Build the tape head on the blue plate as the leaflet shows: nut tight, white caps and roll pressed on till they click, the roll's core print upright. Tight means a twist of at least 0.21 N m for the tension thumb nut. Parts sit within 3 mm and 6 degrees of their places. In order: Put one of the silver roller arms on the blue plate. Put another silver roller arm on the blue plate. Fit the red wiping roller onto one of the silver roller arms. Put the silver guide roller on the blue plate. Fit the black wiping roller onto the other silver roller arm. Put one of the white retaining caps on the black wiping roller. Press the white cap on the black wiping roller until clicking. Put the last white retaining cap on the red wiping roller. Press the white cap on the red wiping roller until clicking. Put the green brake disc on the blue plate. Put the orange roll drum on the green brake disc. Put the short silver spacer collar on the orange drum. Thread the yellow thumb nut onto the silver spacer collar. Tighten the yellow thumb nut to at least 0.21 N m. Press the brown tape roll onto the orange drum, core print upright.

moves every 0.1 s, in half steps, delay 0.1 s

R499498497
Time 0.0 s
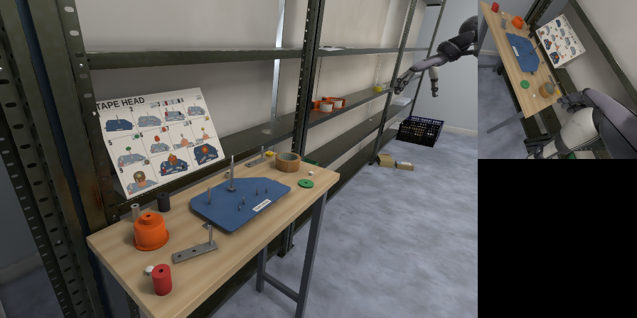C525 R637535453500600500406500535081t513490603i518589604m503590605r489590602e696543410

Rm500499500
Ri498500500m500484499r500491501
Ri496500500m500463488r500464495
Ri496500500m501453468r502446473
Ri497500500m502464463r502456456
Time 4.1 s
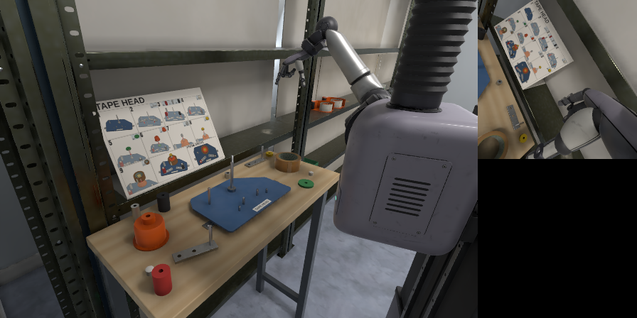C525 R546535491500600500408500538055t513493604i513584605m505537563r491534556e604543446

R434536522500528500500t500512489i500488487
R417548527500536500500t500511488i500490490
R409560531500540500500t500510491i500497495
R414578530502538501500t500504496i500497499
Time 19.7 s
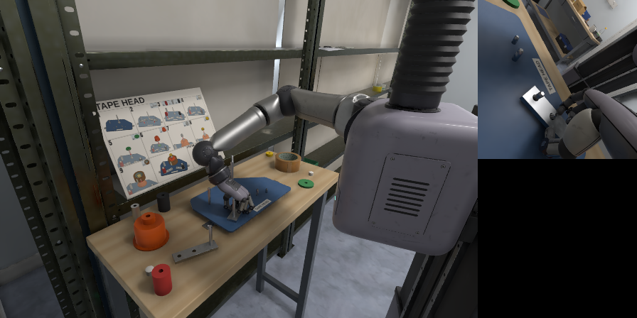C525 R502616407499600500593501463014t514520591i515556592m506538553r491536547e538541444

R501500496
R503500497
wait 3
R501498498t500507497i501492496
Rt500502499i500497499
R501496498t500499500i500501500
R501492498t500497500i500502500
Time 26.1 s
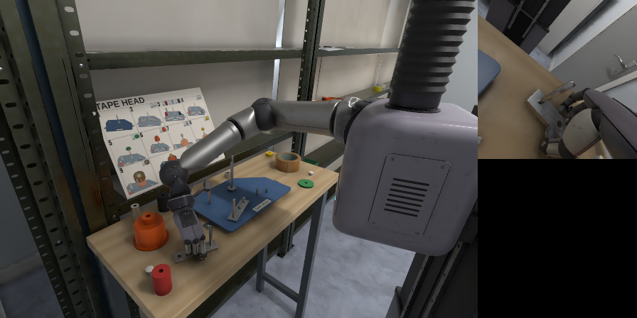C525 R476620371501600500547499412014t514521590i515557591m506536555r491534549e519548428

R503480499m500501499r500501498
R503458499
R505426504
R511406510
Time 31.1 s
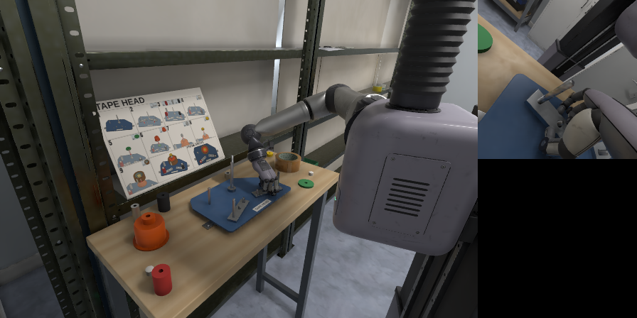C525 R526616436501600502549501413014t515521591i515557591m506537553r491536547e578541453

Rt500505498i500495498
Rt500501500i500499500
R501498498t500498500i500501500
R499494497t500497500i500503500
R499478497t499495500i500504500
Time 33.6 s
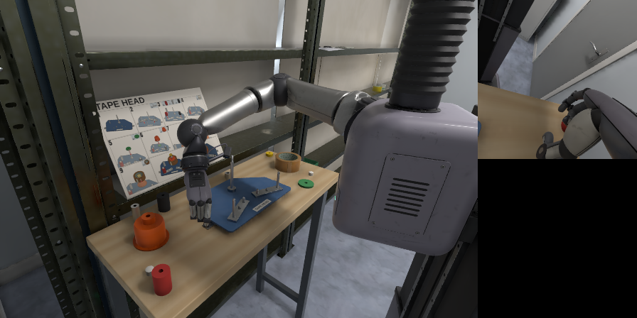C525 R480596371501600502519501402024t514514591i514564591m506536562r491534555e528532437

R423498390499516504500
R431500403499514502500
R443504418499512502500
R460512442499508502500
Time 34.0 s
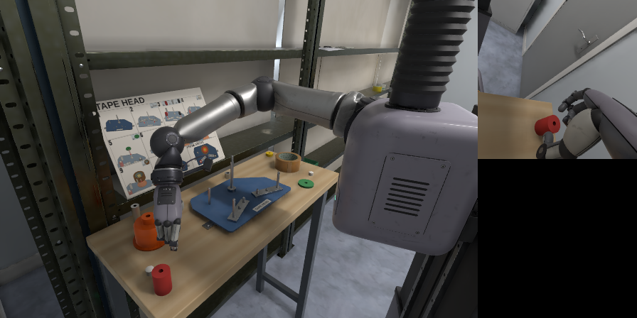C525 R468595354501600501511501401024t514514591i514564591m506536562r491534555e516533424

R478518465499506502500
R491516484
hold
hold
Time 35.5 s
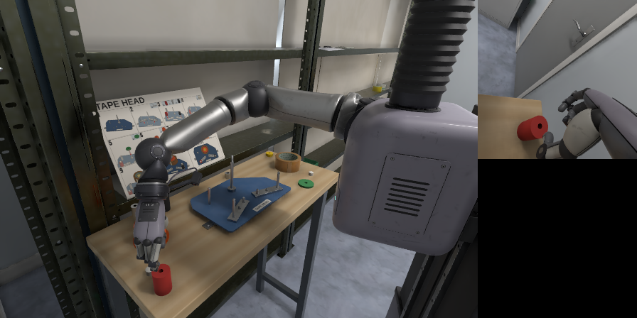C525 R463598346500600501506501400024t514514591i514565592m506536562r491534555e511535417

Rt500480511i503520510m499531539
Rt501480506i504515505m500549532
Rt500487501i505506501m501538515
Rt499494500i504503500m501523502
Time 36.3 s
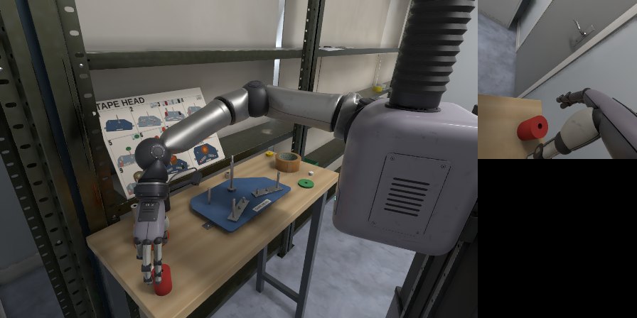C525 R463598346500600501506501400081t513490603i520589604m505589606r491534555e511535417

R499520496497500501500t500516501i500488501m500488499
R499536496i500488500m500489500
R499546496t499512500i500490500m500488500
R501546498t500502500i500498500m500496500
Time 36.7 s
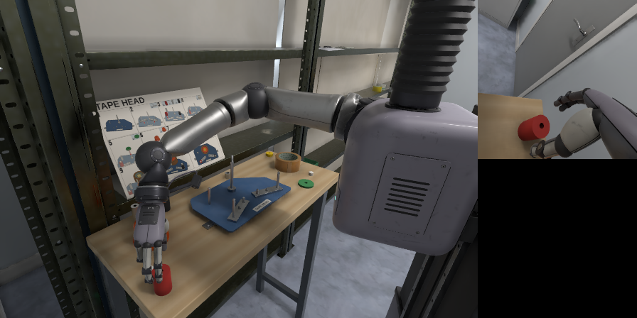C525 R463601346500600500506500400062t513503605i520577605m505578605r491534555e511537417

R501540498t500509500i500495500m500493499r500500499
R501528498t500501500i500501500m500499500r500500501
Rt500508500i500497500m500497500r500500499
Rt500499500i500497500r500500501
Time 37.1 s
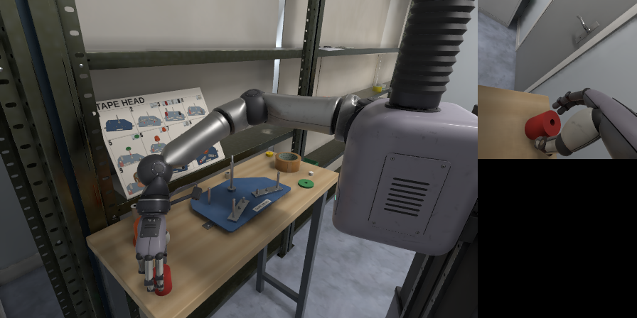C525 R463608346500600500507500400048t513510605i520571605m505571605r491534555e510540416

Rt500505500i500497500m500497500r500500499
R503500499t500498500m500499500r500500501
hold
Rt500503500i500496500m500496500
Ri500495500m500495500
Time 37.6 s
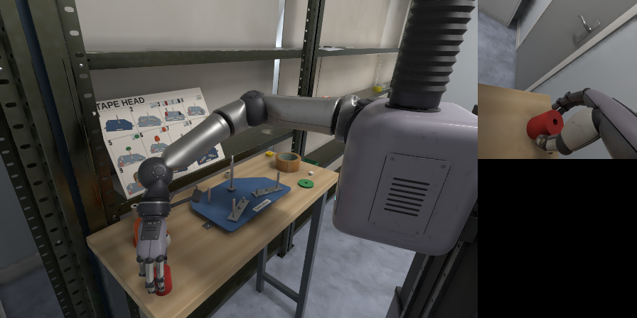C525 R463609346500600500507500400045t513511605i520569606m505569605r491534556e510541416

R501500498i500495500
Rt500504500i500495500m500495500
Rt500504500i500494500m500495500
Rt500504500i500494500m500495500
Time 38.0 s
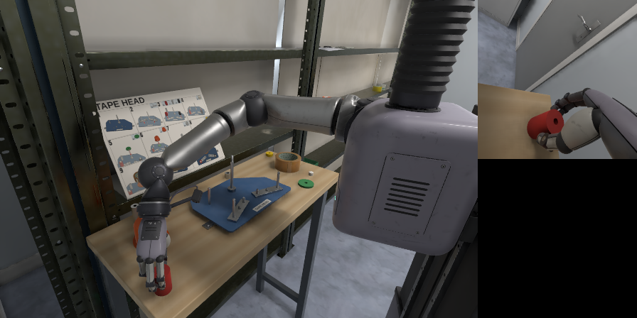C525 R463609346500600500506500400036t513515605i520563606m505563605r491534556e510541416

Rt499500500i500497500m500498500
Rt500507498i500497499m500498499r500500499
Rt501514497i499495499m500496499r500500497
Rt502519495i499492498m500493498
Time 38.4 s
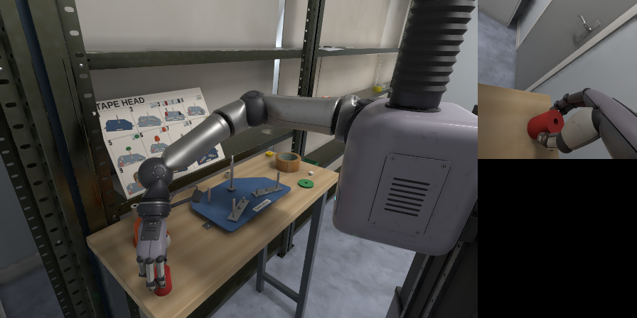C525 R463609346500600500506500400032t513516605i520560606m505560605r491534556e510541416

hold
R504490501i499490498m500491497r500500498
R506472506500502500500r500500498
R518458523500508500500r500500498e520472534
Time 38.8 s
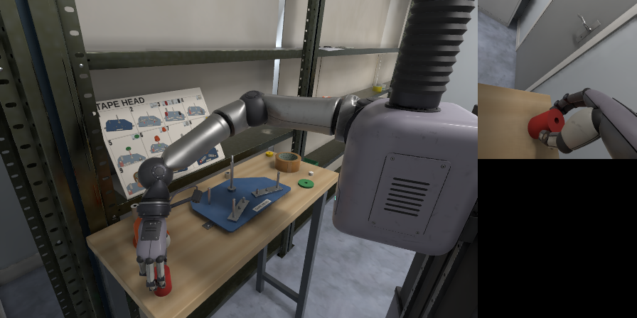C525 R463609346500600500507500400029t513519604i520560606m505561605r491534553e510541416

R534450549500514500500e540462562
R553448575500522500500r500500498e564456587
R569448597501528498500
R576450608501530498500
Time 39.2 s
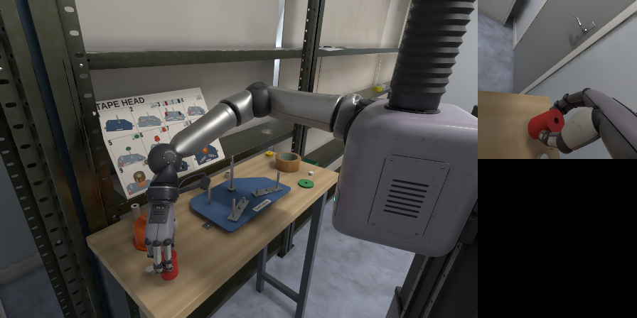C525 R467602352499600500500500400029t513519604i520560606m506560605r491534551e516535424

R580452613501532498500r500501498
R582452614501532498500
R582452614501534498500e641474581
R580452613501534498500
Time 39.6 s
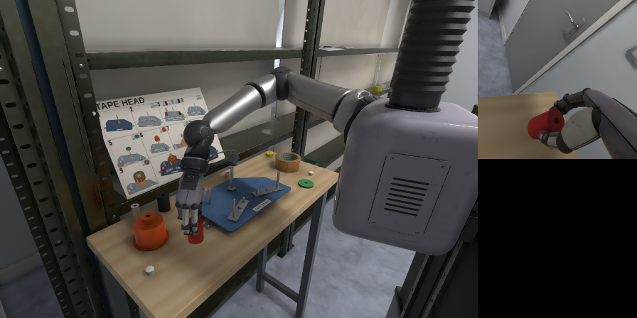C525 R479594371500600500483500402029t513519604i520560606m506560605r491535548e533527440

R578452613501532498500r500501499
R574456605500530500500
R566464592501526498500
R552478572501522498500
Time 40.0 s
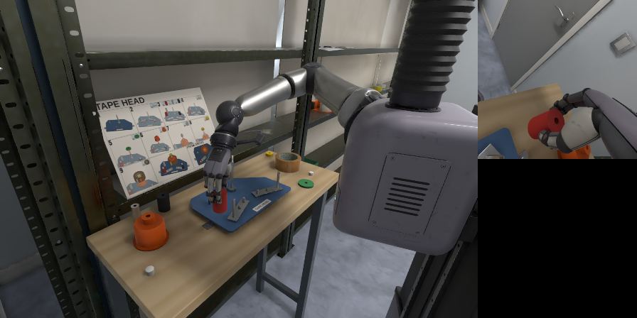C525 R491587389500600500465500406029t513519604i520560606m506560605r491536547e557526450

R534498549
R518508527503508499500
hold
hold
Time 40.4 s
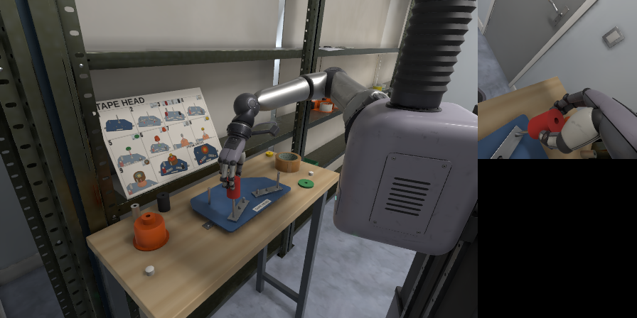C525 R498585399500600500456500410029t513519604i520560606m506560605r491536547e571529452

hold
hold
R500500500498500499500
R500504500496500501500
R500508500495500503500
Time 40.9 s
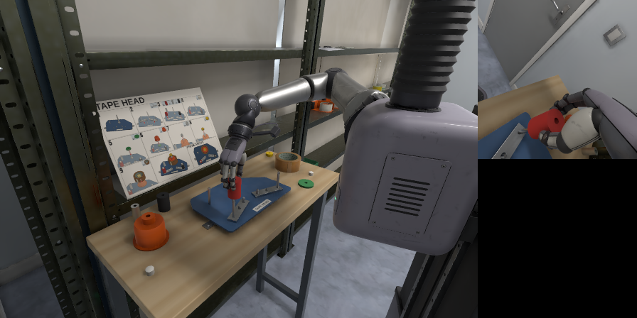C525 R499586399500600500456500410029t513519604i520560606m506560605r491536547e572529452

R500510500
R501510498
R499510497
R499510497
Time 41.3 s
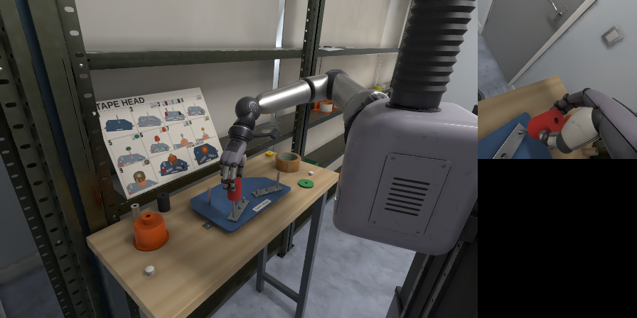C525 R499587400499600498456498410029t513519604i520560606m506560605r491536547e573530453

R499512497
R501512498
R501510498
R501508498
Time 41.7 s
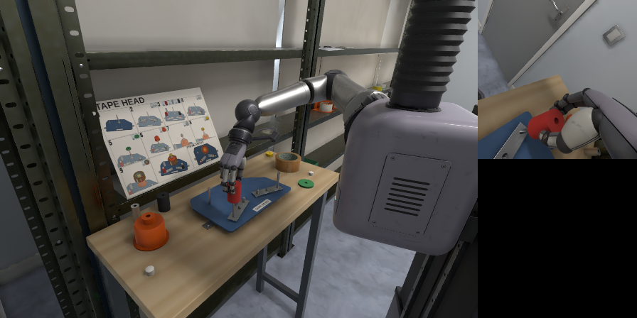C525 R498589400499600498456498410029t513519604i520560606m506560605r491536547e572531453

hold
hold
hold
hold
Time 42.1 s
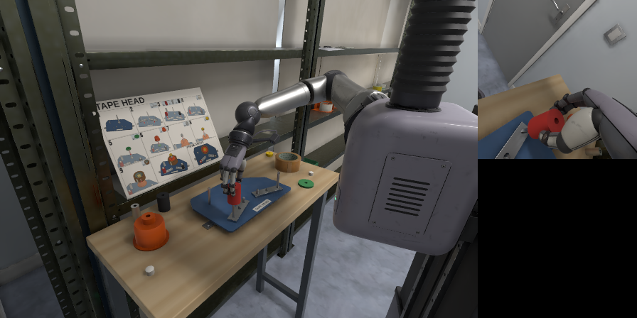C525 R498590400499600498456498410029t513519604i520560606m506560605r491536547e572531453

R499514497
R499530497
R499546497
R501552498
R501548498
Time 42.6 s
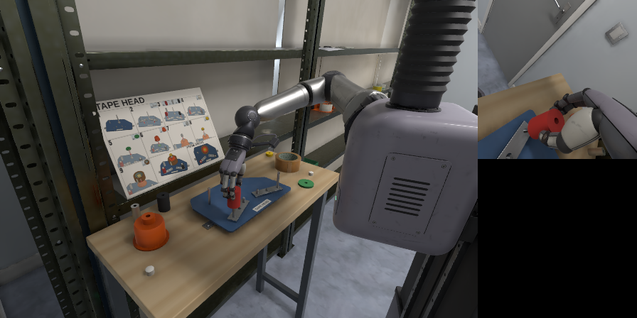C525 R498594399499600498456498410029t513519604i520560606m506560605r491536547e571531453

R501540498
R501530498e492514499
R499522497
hold
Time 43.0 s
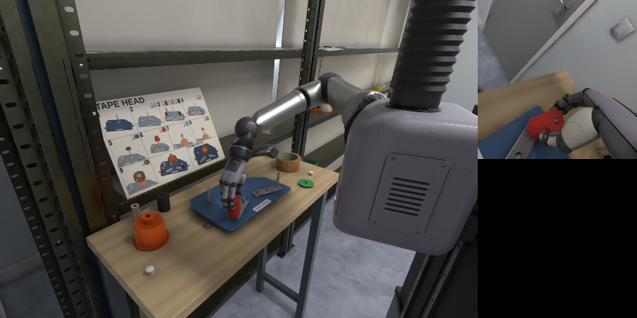C525 R498601400499600498456498410029t513519604i520560606m506560605r491536547e569533453

R501506498
hold
hold
hold
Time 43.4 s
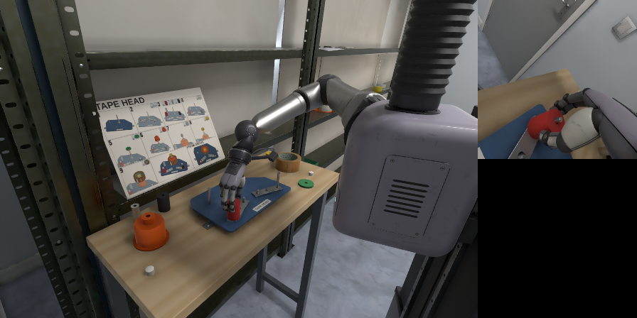C525 R498603400499600498456498410029t513519604i520560606m506560605r491536547e569534453

R501498498t501508499i499495499m500496499
R499494497t501500500i500499500m500499500
R499480497t500499500i500502500m500502500
R492462497500502500500t500498500i500503500m500503500
R472448497500506500500t500497500i500504500m500504500
R444446498500512500500t500493500i500507500m500506500r500499502
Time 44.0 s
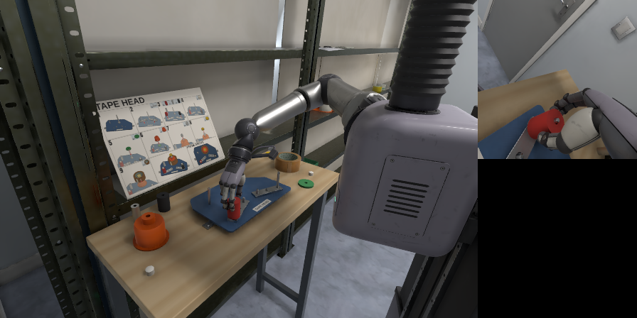C525 R498601400499600498456498410033t513516604i520562606m506562605r491536547e569533453

R412456498501520498500t499495500r500499504
R386470500501526498500r500499504
R372486499501528498500r500499505e400480477
R365496499502530501500r500499504
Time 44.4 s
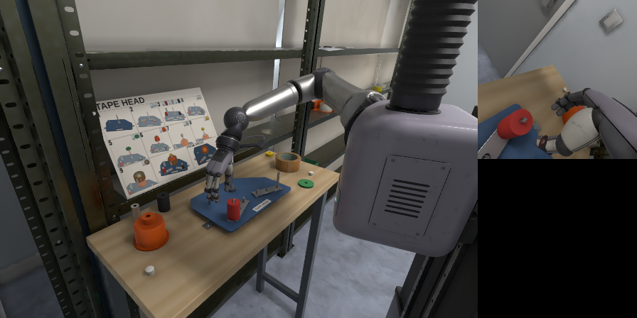C525 R487593400500600498448498415045t513511604i520568606m506568605r491535550e561528451

R363502498502530501500r500499504
R363504500501530503500
R363504500501530503500
R363504500501530503500
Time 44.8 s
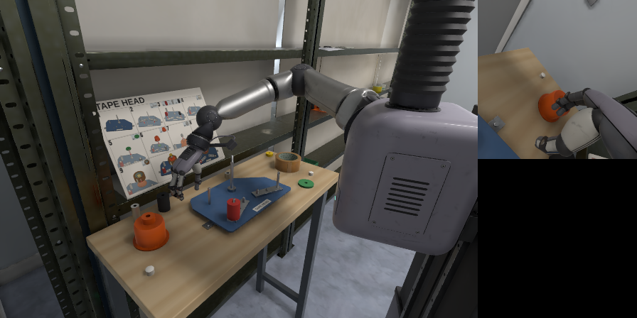C525 R465593400500600499435499424046t512510604i520569606m506568605r491534555e544527446

R367506500502530501500
R372506499502530501500
R386506500502526501500
R405508500502522501500
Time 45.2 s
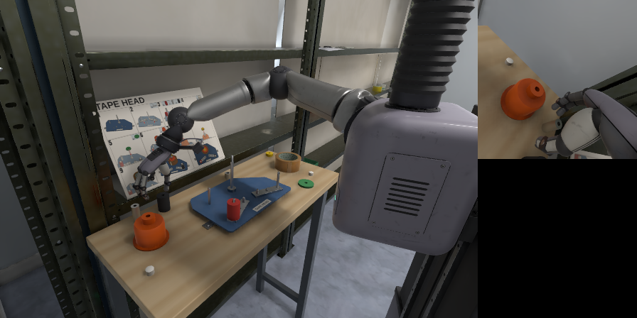C525 R444594400500600499423500436046t512510604i520569606m506568605r491534555e528528436

R435514499502516501500
R463520498
R484518499
hold
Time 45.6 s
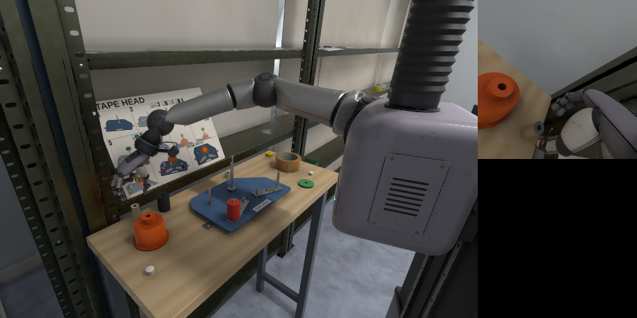C525 R431596400501600500417501444046t512510604i520569606m506568605r491534555e519531427

hold
hold
hold
R503516499499500502500t500505500i500495500m500495500
R503532499e499528504
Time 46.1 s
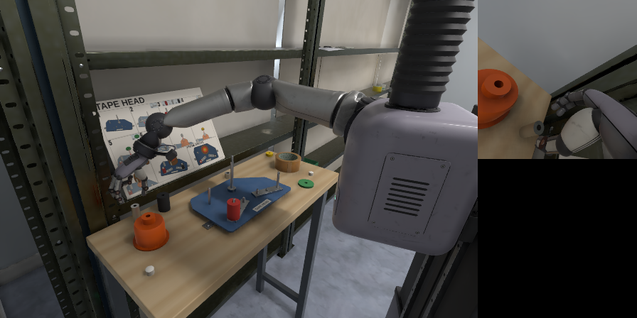C525 R430598401500600500417500444046t512510604i520569606m506568605r491534555e518533427

R503548499t500505500i500495500m500495500
R501552498t500503500m500499500
R501548498t501509499i499495499m500496499r500500498
R501538498t500502500i500497500m500498500r501500500
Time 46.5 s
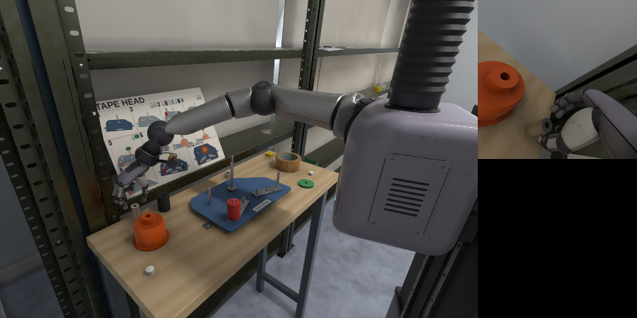C525 R430604401500600499417500444035t513515604i520563606m506563605r491534555e518537427

R501522498t500499500i500500499m499500500r500500501
Ri500502500r500500501
R501502498m500501500
hold
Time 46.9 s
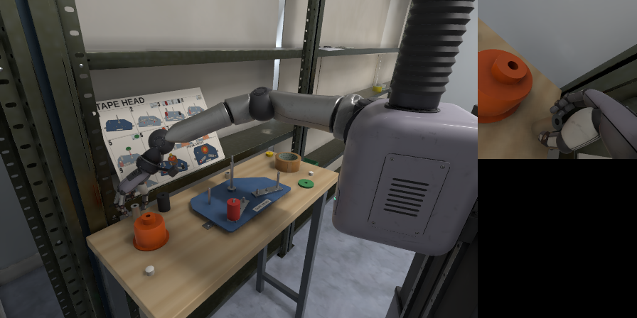C525 R430609401500600500417500444032t513517604i520562605m505562605r492534556e517540426

hold
R501500496t500505500i500495500m500496500
hold
Rt500505500i500495500m500496500
Rt500504500i500495500m500496500
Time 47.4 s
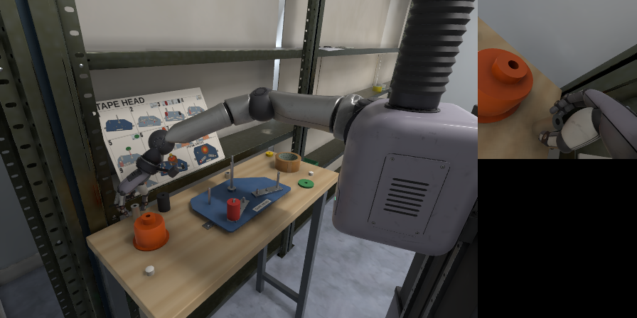C525 R430609401500600500417499444027t513520604i520559605m505560605r492534555e517540426

Rt500504500i500495500m500496500
Rt500504500i500495500m500496500
Rt500504500i500495500m500496500
Rt500499500i501500500m500496500
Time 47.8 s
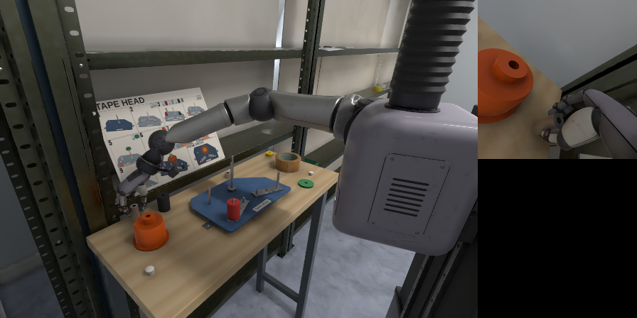C525 R430610401500600500417499444018t513523605i520554605m505555605r492534555e517540426

Ri500501500m500495500
Rt500505498i500497499m500499499
Rt501512498i499494499m500499499r500500498
Rt501511498i499495499
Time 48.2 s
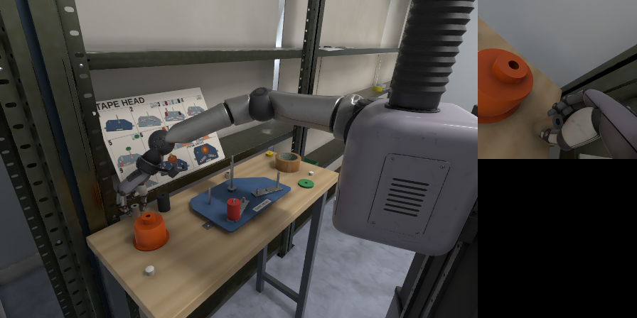C525 R430610401500600500417499444018t513522605i520553605m505552605r492534555e517540426

Rm500497499r500500497
Ri499495498m500496498
Ri499494498r500500498
Rt501509497r500500498
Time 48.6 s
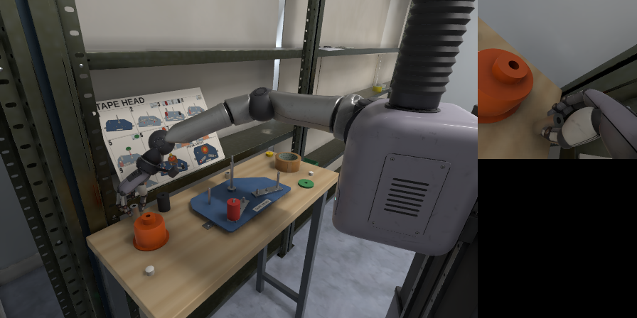C525 R430609401500600500417499444016t513525605i520552606m505553605r492534553e517540426

Rr500500498
hold
Rt501510497r500500498
Rr500501498
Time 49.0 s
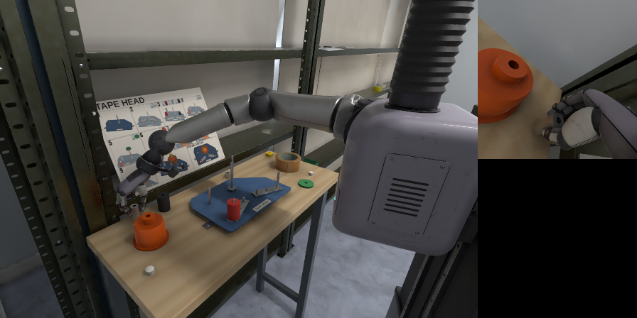C525 R430610401500600500417499445015t513525604i520552605m505553605r492534550e517540426

Rt501511497
Ri499494498r500501498
hold
Rm500495498r500501499
hold
Rt501512497
hold
R503494497i499493498
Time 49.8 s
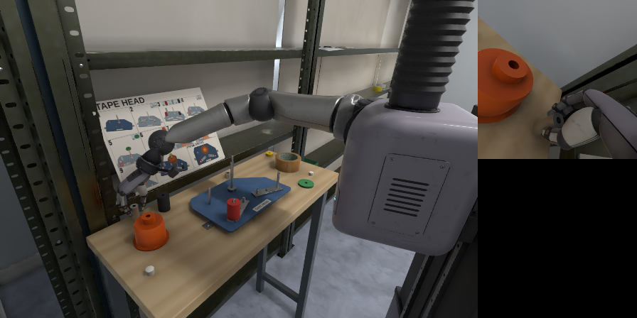C525 R430610401500600500417499445015t513525604i520552605m506553605r492536547e517540426

R503480497
R504462499t501513496
R518442504500498500500
R537430508500494500500
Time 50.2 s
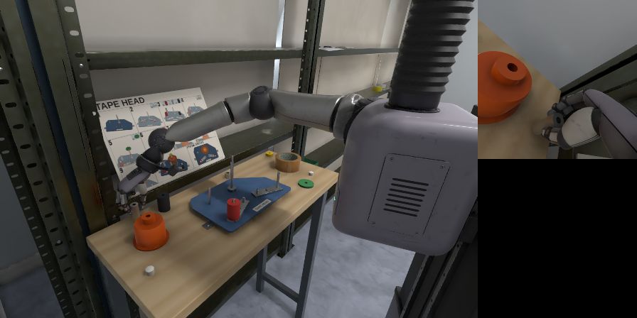C525 R430607401500600500417499445015t513525604i520552605m506553605r492536547e518539427

R568428519500490500500
R592434527500486500500
R611446533501484498500
R621456536501482498500e605472571
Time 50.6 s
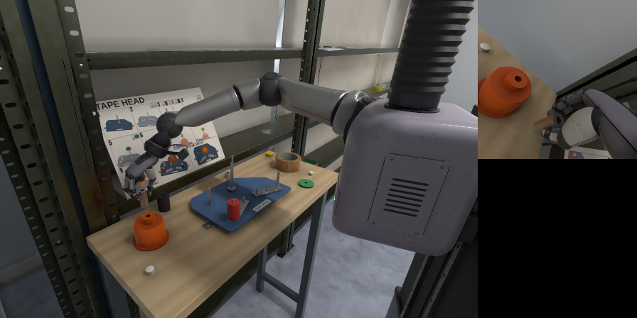C525 R438597403499600500419499441015t513525604i520552605m506553605r492536547e525530434

R625464538501480498500
R627468536500480500500
R625470536500480500500
R619472534501482498500
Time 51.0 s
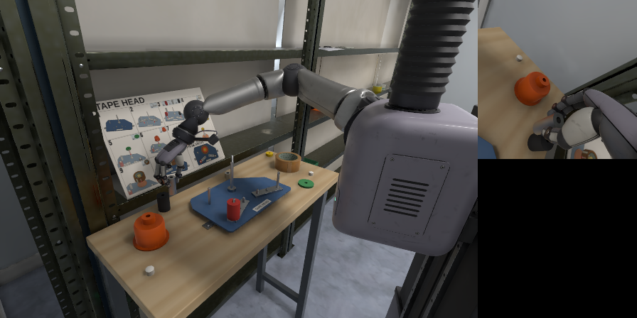C525 R457591410499600500425500433015t513525604i520552605m506553605r492536547e542526445

R606478531501484498500
R588486526501486498500
R562500517
R537510508
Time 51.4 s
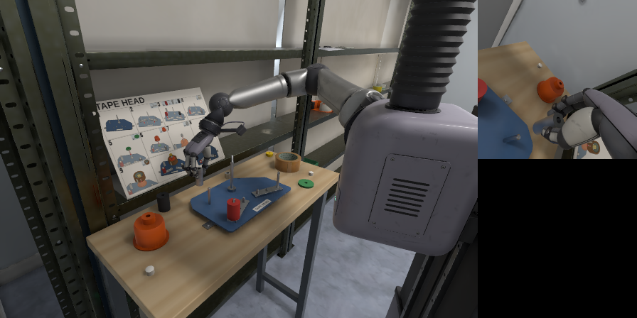C525 R475587415499600500432500427015t513525604i520552605m506553605r492536547e559527451

R518512504
R506508500501498498500
hold
hold
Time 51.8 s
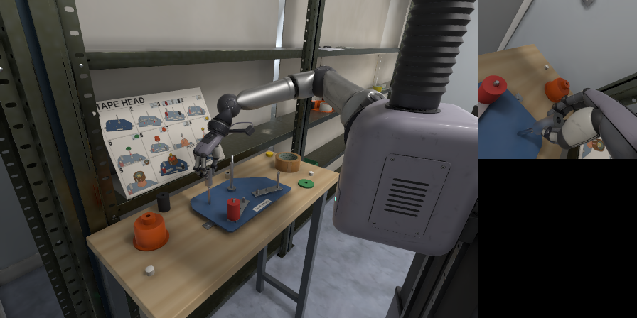C525 R480588417500600500433500425015t513525604i520552605m506553605r492536547e564528452

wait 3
R499500497
hold
Rt502512497
hold
hold
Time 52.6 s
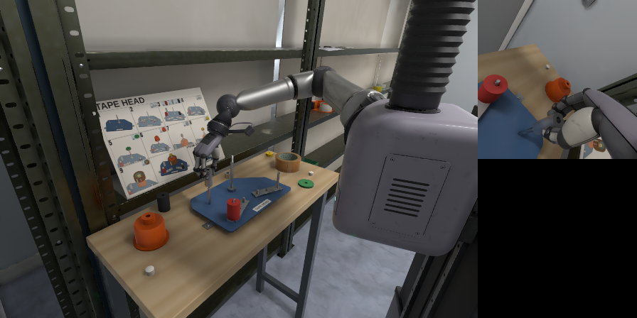C525 R480589417500600500434500425015t513525604i520552605m506553605r492536547e563528452

R500500500498500499500
R500500500496500501500
R501502503492500499500
R501504503492500499500
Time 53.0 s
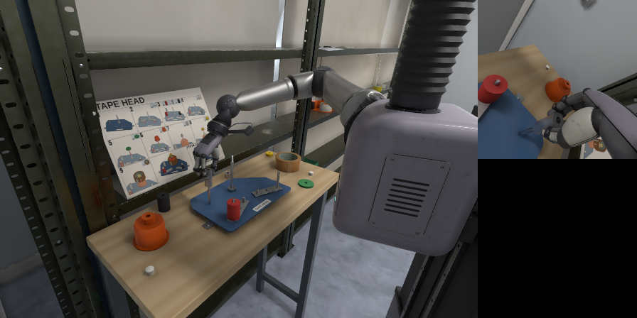C525 R480589417500600499434499425015t513525605i520552605m506553605r492536547e563528452

R501506503492500497500
R500506500
R501508498498500499500
R501510498
